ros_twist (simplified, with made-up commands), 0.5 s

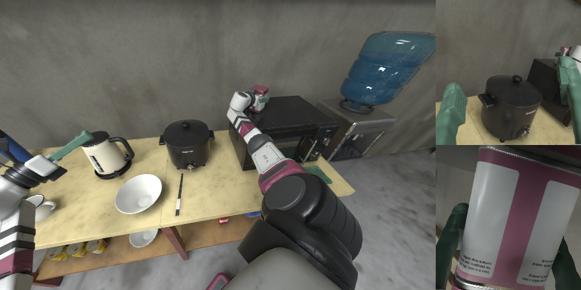R 479 -743 333, 12 -96 -26, 99 13 0, 80. L 631 -17 385, 33 -94 10, -84 -25 48, 100. Camera 110 -61 659, 52 -53 -67, -71 -70 0

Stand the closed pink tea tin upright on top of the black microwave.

right_twist: {linear: {x: 0.000, y: -0.001, z: 0.000}, angular: {x: 0.00, y: 0.00, z: 0.00}}
right_gripper: {position: 0.100}
left_twist: {linear: {x: 0.000, y: 0.000, z: 0.000}, angular: {x: 0.00, y: 0.00, z: 0.00}}
left_gripper: {position: 0.100}
